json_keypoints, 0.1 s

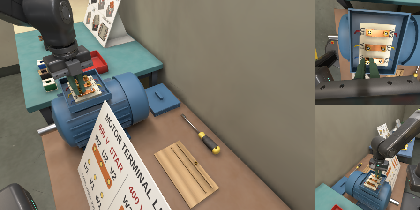R 425 202 259, 0 0 -100, 99 -10 0, 9. Base. Camera 270 -278 629, 52 49 -70, 69 -72 1
{"arm": {"points": [425.9, 202.1, 378.9, 410.9, 203.4, 259.0, 439.9, 200.4, 258.9]}, "base": [0.0, 0.0, 0.000]}

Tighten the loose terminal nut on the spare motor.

{"arm": {"points": [425.4, 202.6, 379.5, 417.6, 208.2, 259.4, 434.1, 196.7, 259.5]}, "base": [-0.1, -0.1, 0.000]}
